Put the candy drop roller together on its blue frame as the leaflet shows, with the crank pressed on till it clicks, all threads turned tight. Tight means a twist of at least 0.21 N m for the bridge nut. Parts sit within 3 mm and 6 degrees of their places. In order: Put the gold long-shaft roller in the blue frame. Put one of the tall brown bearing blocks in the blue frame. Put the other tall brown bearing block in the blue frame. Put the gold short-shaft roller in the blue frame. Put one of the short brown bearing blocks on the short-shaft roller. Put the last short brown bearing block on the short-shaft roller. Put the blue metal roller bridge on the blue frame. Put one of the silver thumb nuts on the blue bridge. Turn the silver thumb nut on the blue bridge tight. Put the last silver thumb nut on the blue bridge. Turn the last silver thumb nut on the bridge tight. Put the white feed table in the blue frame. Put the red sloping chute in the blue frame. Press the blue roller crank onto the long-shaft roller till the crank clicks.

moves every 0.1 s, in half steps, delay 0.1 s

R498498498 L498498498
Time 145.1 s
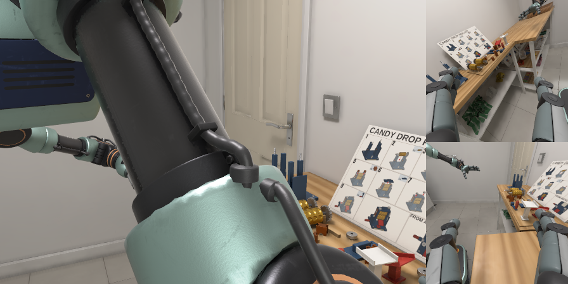C513 R559581360474521594595490529126t500425646i512574647m488574647e507531284 L458581502588522457452544424126t500575645i512426647m488426647e373533465

B501502500
B503506500
B506513500
B509520500
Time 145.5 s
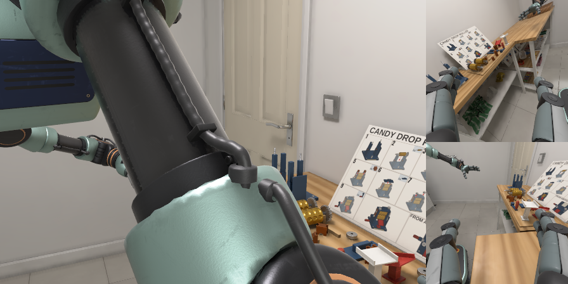C513 R559581360474521594595491528126t500425646i512574647m488574647e507531285 L458581503588522457452544424126t500575645i512426647m488426647e373533466

B512527501
B515532501
B518538501
B521543500
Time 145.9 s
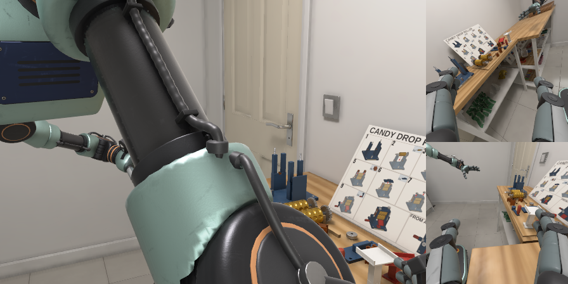C513 R555581375474521594595491529126t500425646i512574647m488574647e504531296 L454581517588522457452544424126t500575645i512426647m488426647e370533478

L498500502 B522547500
R498498502 B524552501
B526556501
B528559501
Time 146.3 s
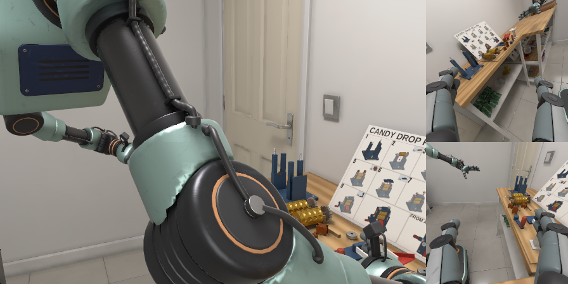C513 R550582398474521594595491529126t500425646i512574647m488574647e499531319 L449581540588522458452544424126t500575645i512426647m488426647e365533500

B529563501
B530564501
B530564501
B531565501
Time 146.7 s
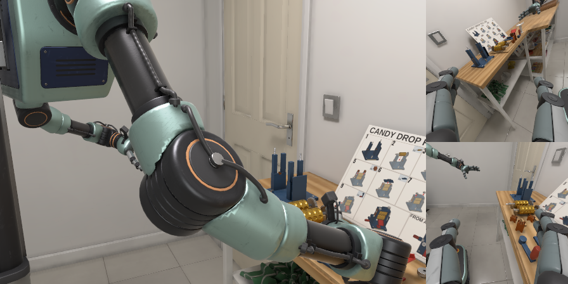C513 R543581428473521594595491529126t500425646i512574647m488574647e493531348 L442582570588522458453544423126t500575645i512426647m488426647e358533528

B530565501
B529563501
B529562501
B529560501
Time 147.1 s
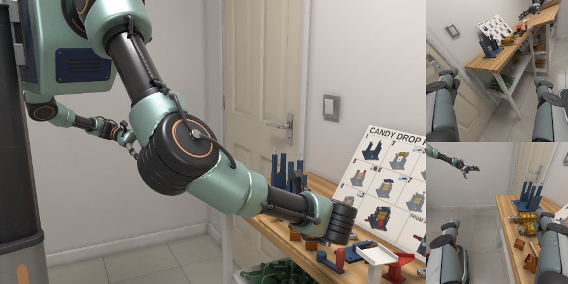C513 R536581455473521594595491529126t500425646i512574647m488574647e486531378 L435582597588522458453543423126t500575645i512426647m488426647e350533559

B527558501
B525554501
B524550501
B521545500
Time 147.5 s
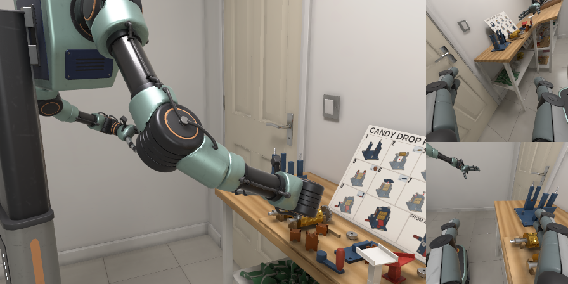C513 R530581483473522594595491530126t500425646i512574647m488574647e479531406 L428582625588522458453543423126t500575645i512426647m488426647e343533586

B518540500
B517536501
B515530501
B511523500
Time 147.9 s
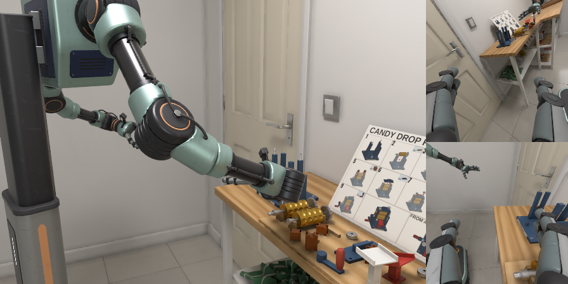C513 R524581505473521594595490530126t500425646i512574647m488574647e474531426 L422581646588522458453544423126t500575645i512426647m488426647e338533605

B508517500
B505511500
hold
hold
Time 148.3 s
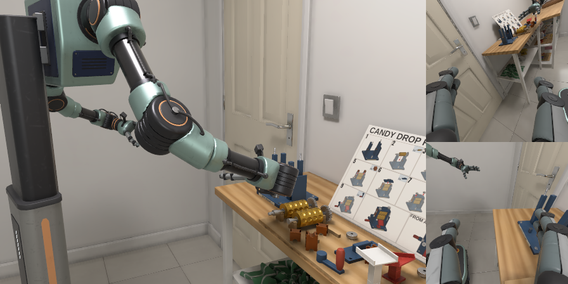C513 R523581512473522594595491530126t500425646i512574647m488574647e473531434 L420582653588522458453543423126t500575645i512426647m488426647e336533614

hold
hold
hold
hold
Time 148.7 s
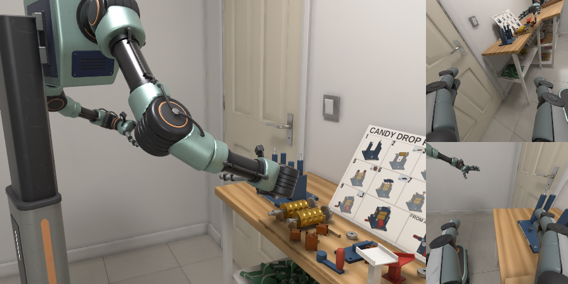C513 R523581511473521594595491530126t500425646i512574647m488574647e472531434 L421581652588522458453544423126t500575645i512426647m488426647e336533614

hold
hold
hold
R506500498496492494500t500504500i500496500m500496500 L500502492498500500500
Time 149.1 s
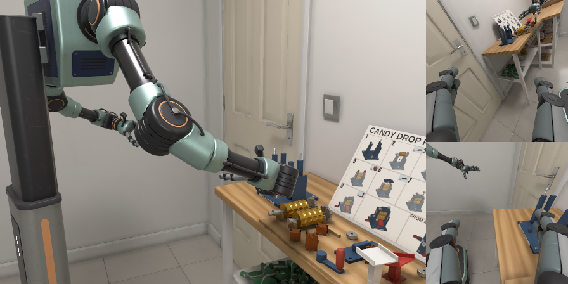C513 R523581512473521594595491530126t500425646i512574647m488574647e472531434 L420581653588522458453544423126t500575645i512426647m488426647e336533614

R512502500490484488500t500512500i500488500m500488500 L501506486496500498500
R518502501483478483500 L501508480496500498500
R522504503479472479500t500510499i500489499m500489499 L501510478494500498500
R526504503475466475500t500507499i500490499m500490499 L501510474494500498500
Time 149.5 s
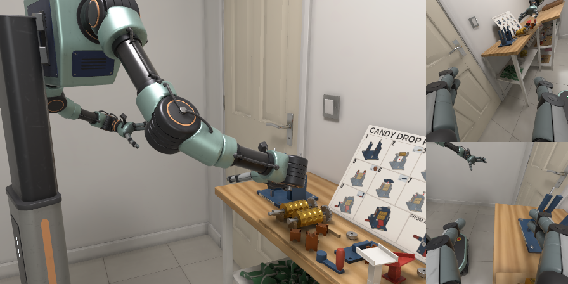C513 R526582512463533587589485543109t500436646i512562647m488562647e477531438 L421583650588520458453542422126t500575645i512426647m488426647e336534613

R526506503471462473500t500506500i500489500m500489500 L503510472494500498500
R530506503467458469500t500506500i500488500m500488500 L503512468492500498500
R532506503467456467500t500506500i500487500m500487500 L503514466492500498500
R532506505467456467500t500508500i500488500m500488500 L503514464492498498500
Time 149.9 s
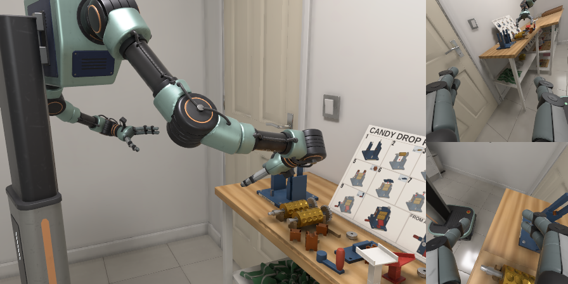C513 R531584512452555568572480567092t500443646i512551647m488551647e486531449 L422585644589517457454539420126t500575645i512426647m488426647e336536609

R528508505469456467500t500508500i500488500m500488500 L504514460490498496500
R528508505467456467500t500509500i500495500m500495500 L504518456488498496500
R528508503467456467500t500509500i500495500m500495500 L502518456490500498500
R530508505467456467500t500509500i500496500m500496500 L502518458490500498500
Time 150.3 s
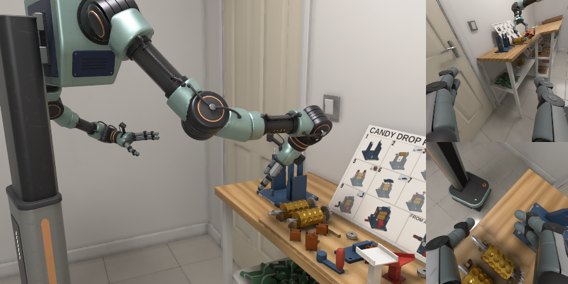C513 R538587512451580535541485590069t500452646i512538647m488538647e493531464 L423589636590512457456533417126t500575645i512426647m488426647e336539604

R528510505467456467500t500509500 L504518460490498498500
R526510505467456465500t500503500i500496500m500496500 L504516462490498498500
R526510503469456465500t500513498i500489498m500489498 L503514464492500498500
R526510503469456467500t500503500i500498500m500498500 L501514466492500498500
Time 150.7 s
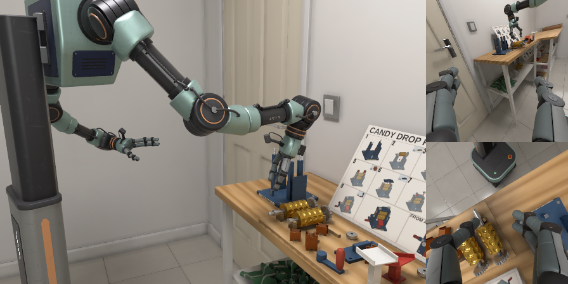C513 R546590513470595496503505600055t500461646i512534647m488534647e493532478 L425593626590507457457527414126t500575645i512426647m488426647e337542598

R526512503467456467500i500502500m500502500 L503512468492498498500
R524514503469458469500 L503510474494498498500
R522516501473462471500 L503508476496500498500
R518516499475466475500 L501508478496500498500
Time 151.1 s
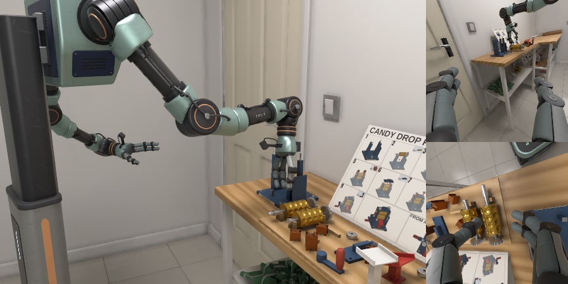C513 R553593513497595469476529592051t500465645i512533646m488533646e487536488 L426596620591503458458523412126t500575645i512426647m488426647e338544594

R516514497479474479500 L501506480496500500500
R512516494485480485500 L501504484496500500500
R508516492492486490500 L499502486
R504510496496492494500 L500500492498500500500
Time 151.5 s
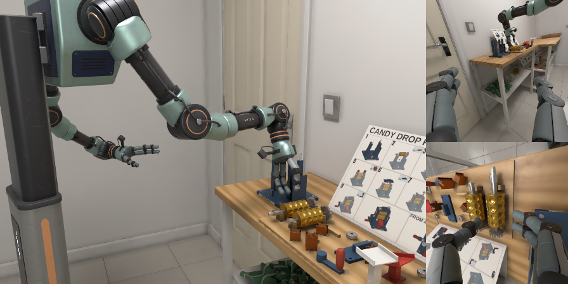C513 R556596513515590458466544583052t500465645i512534646m488534646e481539492 L426598617591502458458520411126t500575645i512426647m488426647e339545591

hold
hold
hold
hold
R498498496
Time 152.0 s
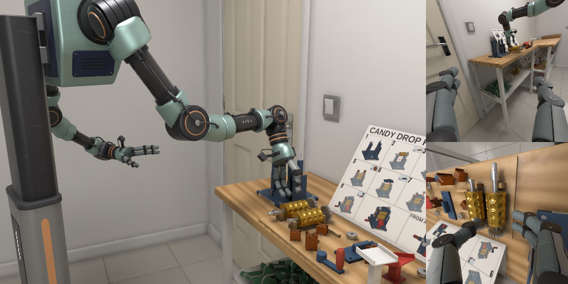C513 R557597512519588457464547581052t500465645i512534646m488534646e480540493 L426598616591502458458519411126t500575645i512426647m488426647e339545591

R498498494 L498496496
hold
hold
hold
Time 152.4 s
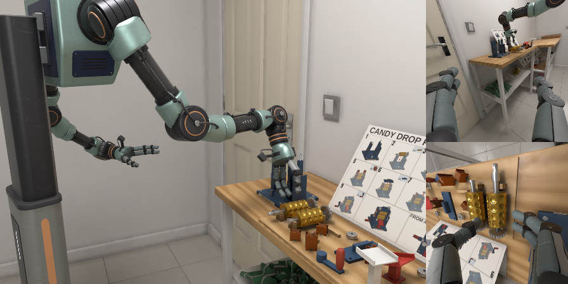C513 R557597512519588457464547581052t500465645i512534646m488534646e480540492 L426598616591502458458519411126t500575645i512426647m488426647e338545591

R502512490500502500500
R505528482
R507538478500502498500
R507538480500502498500
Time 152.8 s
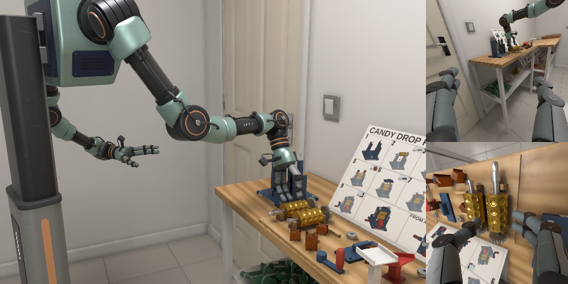C513 R558601509519588457465547581052t500465645i512534646m488534646e481540491 L426598616591502458458519411126t500575645i512426647m488426647e338545591

R505534482500502500500 L498498498
R503522486
R502510492
R500502496
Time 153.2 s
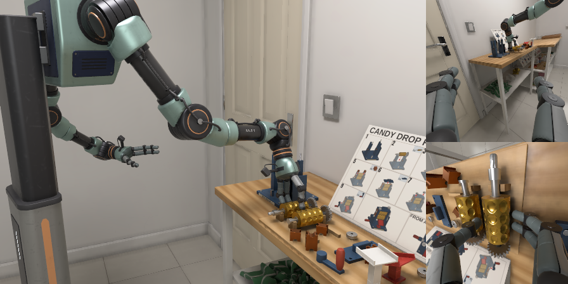C513 R559608506518588456466547581052t500465645i512534646m488534646e482539491 L426598616591502458458519411126t500575645i512426647m488426647e338545591

hold
Rt500504500i500496500m500496500
Rt500512500i500488500m500488500
Rt500512500
Rt500505500i500496500m500496500
Rt500507497i500495498m500495498
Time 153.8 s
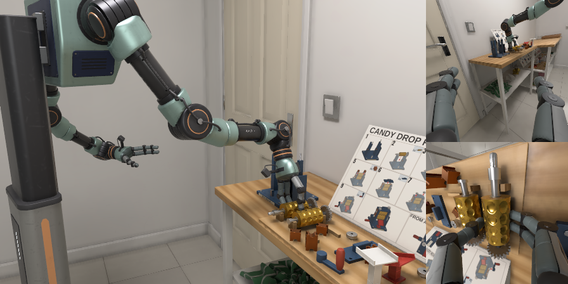C513 R559608506518588457466547581039t500471646i512528647m488528647e482539491 L426598616591502458458519411126t500575645i512426647m488426647e338545591

Rt500521492i500485495m500485495
Rt500532485i500475491m500475491
hold
Rt500532486i500473491m500473491
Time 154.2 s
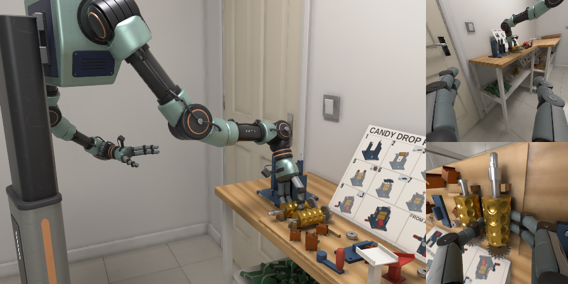C513 R559608506518588457466547581037t500474645i512528646m488528646e482539491 L426598616591502458458519411126t500575645i512426647m488426647e338545591

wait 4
R498496500
R498496502
hold
hold
R496474502502502498500
R494452502502504498500
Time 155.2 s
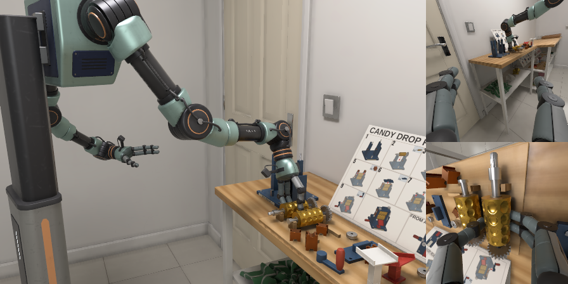C513 R559608506518588457466547581037t500474644i512528646m488528646e482539491 L426598616591502458458519411126t500575645i512426647m488426647e338545591

R492440506508512496500i500471490m500471490
R483436515516520493500
R477446519520526491500
R475456521524530489500
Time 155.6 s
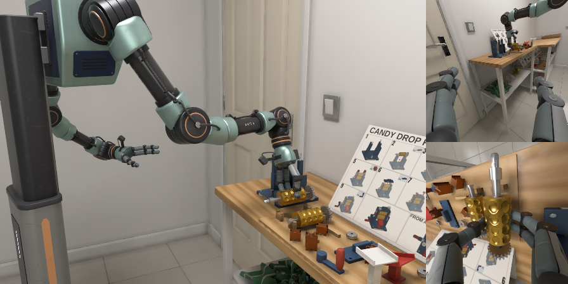C513 R557597509517591462477541588037t500475644i512529647m488529647e480541487 L426598616591502458458519411126t500575645i512426647m488426647e338545590

R473462521526532489500
R473462523526532489500
R475462525526534489500
R477462525528534489500
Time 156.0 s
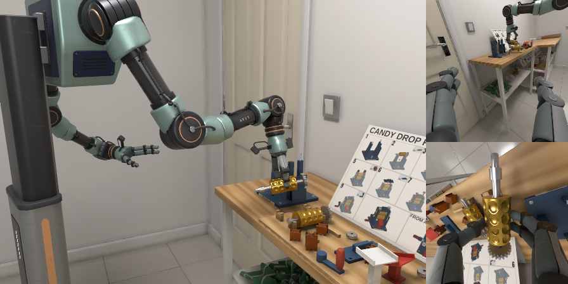C513 R551591514517596476502524597037t500475644i512528647m488529647e477543482 L426598616591502458458519411126t500575645i512426647m488426647e338545591

R481462525528532489500
R483462527528532489500
R489462530528532489500
R493462532528534489500
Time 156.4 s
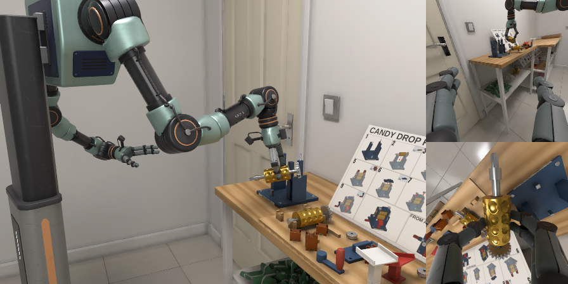C513 R548585519521597490525505597037t500475645i512528647m488528647e475544477 L426598616591502458458519411126t500575645i512426647m488426647e338545591

R499462536528534489500
R504462538528532489500
R508462540528532489500
R512464540526532489500
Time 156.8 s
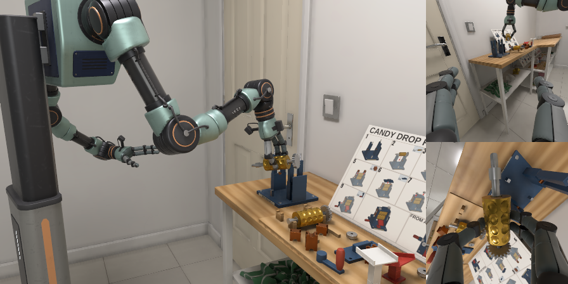C513 R549578529529596505550480584037t500474645i512528647m488528647e474545476 L426598616591502458458519411126t500575645i512426647m488426647e338545591

R518462541528532489500
R522462543528534489500
R522462545528534489500
R522464545527532487500
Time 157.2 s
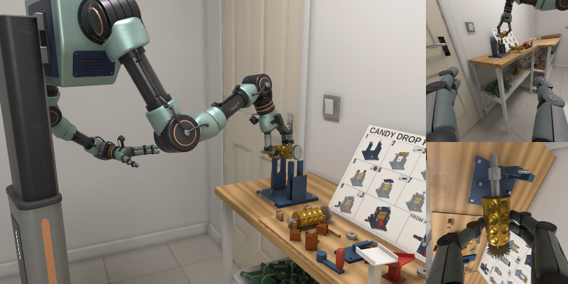C513 R554572538539591515567461563037t500474645i512527647m488527647e474545480 L426598616591502458458519411126t500575645i512426647m488426647e338545590

R522464541525530487500
R518472537524528489500
R513498529520524491500
R509524520514516493500
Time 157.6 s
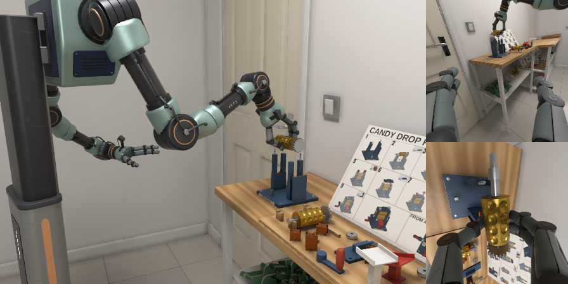C513 R560567548550584522575446539037t500473645i512527647m488527647e473545487 L426598616591502458458519411126t500575645i512426647m488426647e338545590

R502534508
R498530500
R494514496
R494500496
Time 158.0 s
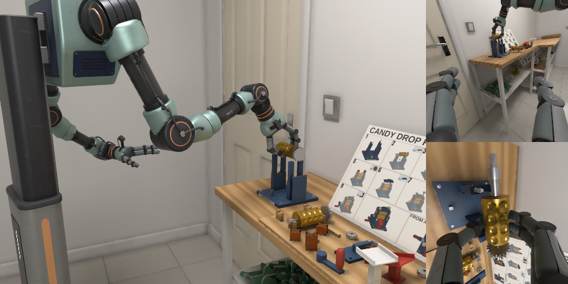C513 R561574550553582522575443533037t500473645i512527647m488527647e470546488 L426598616591502458458519411126t500575645i512426647m488426647e338545590

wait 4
R496490498
hold
hold
hold
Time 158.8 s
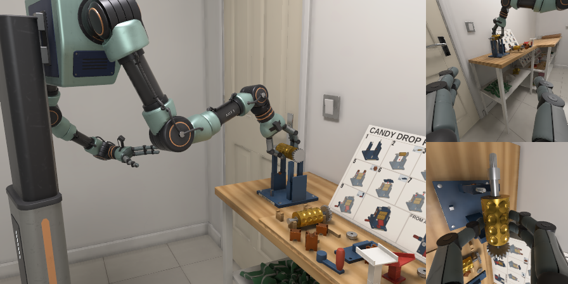C513 R561575550553582522575443533037t500473645i512526647m488526647e469546488 L426598616591502458458519411126t500575645i512426647m488426647e338545590

R496492496502500502500
R496494494504500502500
R496504494
R496514496
R496526498
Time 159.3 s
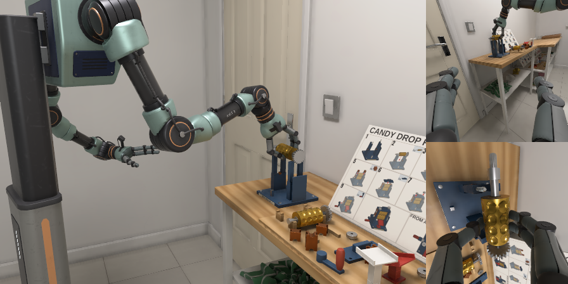C513 R561576549552582524576443532037t500473645i512526647m488526647e469546487 L426598616591502458458519411126t500575645i512426647m488426647e338545590

R496534498500500500500
R496540498
R496536498
R494528498
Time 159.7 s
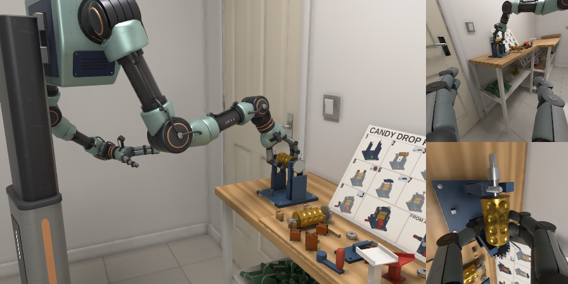C513 R561585549551583523576444532037t500473645i512526647m488526647e468547487 L426598616591502458458519411126t500575645i512426647m488426647e338545590

R494520498
R496504498
hold
hold
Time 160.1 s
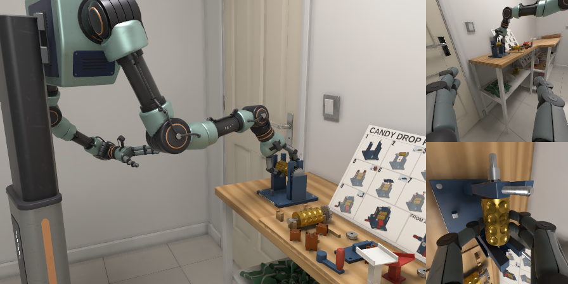C513 R561592549551583523576444532037t500473645i512526647m488526647e467547487 L426598616591502458458519411126t500575645i512426647m488426647e338545590

hold
R496492498
hold
R498494496
R498498496
R498500496
R496502498
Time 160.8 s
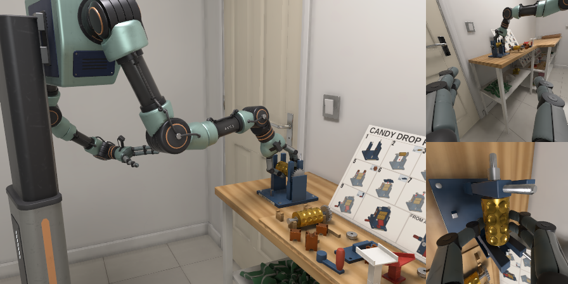C513 R561592549551582523576443532037t500473645i512526647m488526647e467547487 L426598616591502458458519411126t500575645i512426647m488426647e338545590

R496502500
R496502500
R496500500
R494502498
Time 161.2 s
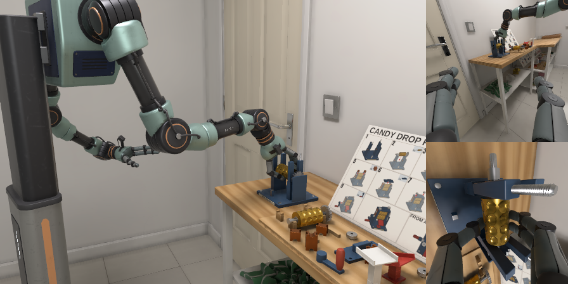C513 R561594549551583523576444532037t500473645i512526647m488526647e467547487 L426598616591502458458519411126t500575645i512426647m488426647e338545590

R494502498
R496502498
R498502500
R496502500
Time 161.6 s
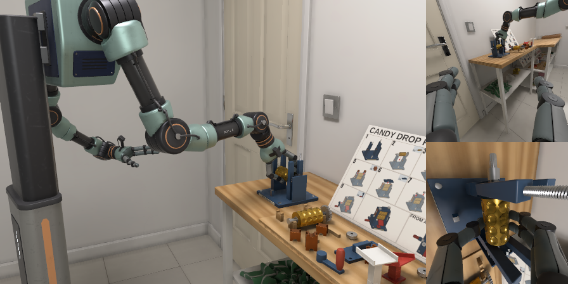C513 R561597549551583523576444532037t500473645i512526647m488526647e467547487 L426598616591502458458519411126t500575645i512426647m488426647e338545590

R496502498
hold
hold
hold
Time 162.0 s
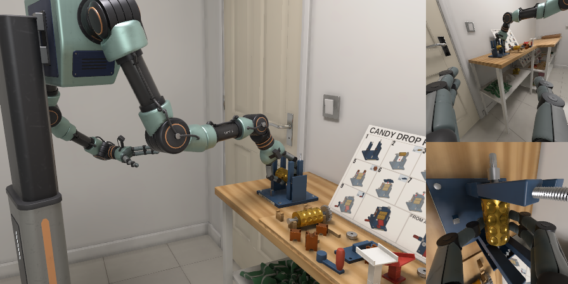C513 R561598550552582524576443532037t500473645i512526647m488526647e467547488 L426598616591502458458519411126t500575645i512426647m488426647e338545591

R498492498
hold
hold
hold
R496492498
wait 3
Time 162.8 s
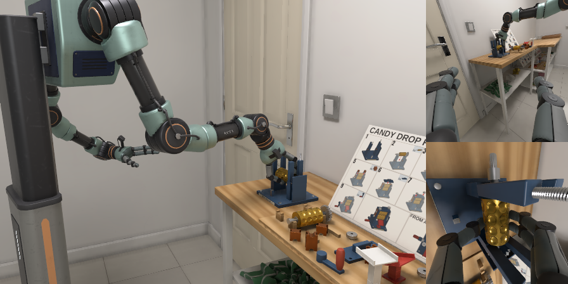C513 R561598550551582523576443532037t500473645i512526647m488526647e467547488 L426598616591502458458519411126t500575645i512426647m488426647e338545590

Rt500531487i500475490m500475490
R498496498t500515495i500487496m500488496
Rt500499500i500500501m500500501
Rt500499500i500502500m500502500
Rt500498500i500503500m500503500
Rt500498500i500504500m500504500
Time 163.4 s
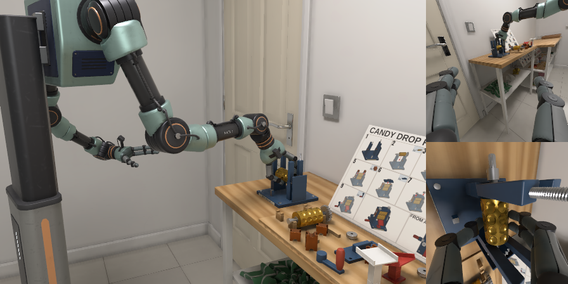C513 R561598550552582524576443532041t500469646i512528647m488528647e467547488 L426598616591502458458519411126t500575645i512426647m488426647e338545591

Rt500496500i500505500m500505500
hold
Rt500498500
R498500498
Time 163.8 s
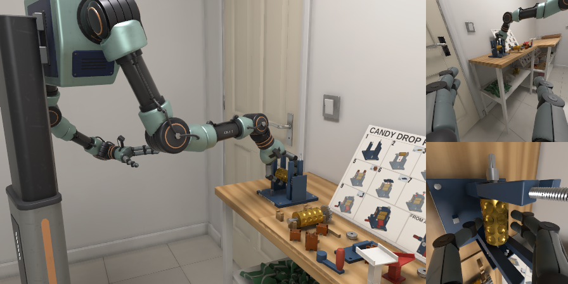C513 R561598550552582524576443532049t500466646i512532647m488532647e467547488 L426598616591502458458519411126t500575645i512426647m488426647e338545591

hold
R494488496
R490472494t500501500i500498500m500499500
R484456491t500505500i500494500m500495500
R480442489
